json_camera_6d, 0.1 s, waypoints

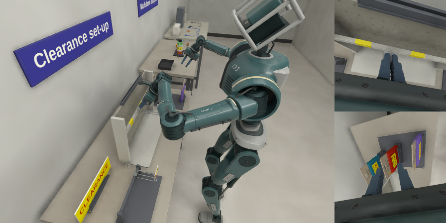R 133 -366 1442, -50 67 55, 85 49 18, 30. L -138 -35 1006, -59 56 59, 20 -60 77, 4. Base. Camera 900, 3 -79 -62
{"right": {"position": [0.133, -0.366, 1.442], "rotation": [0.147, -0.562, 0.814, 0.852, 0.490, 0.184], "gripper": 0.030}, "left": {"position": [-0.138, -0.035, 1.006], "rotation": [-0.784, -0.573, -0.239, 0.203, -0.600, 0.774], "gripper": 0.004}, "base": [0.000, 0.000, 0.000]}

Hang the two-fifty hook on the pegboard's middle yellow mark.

{"right": {"position": [0.134, -0.366, 1.441], "rotation": [0.146, -0.561, 0.815, 0.852, 0.490, 0.185], "gripper": 0.030}, "left": {"position": [-0.128, -0.089, 1.059], "rotation": [-0.790, -0.562, -0.243, 0.198, -0.609, 0.768], "gripper": 0.002}, "base": [0.000, 0.000, 0.000]}
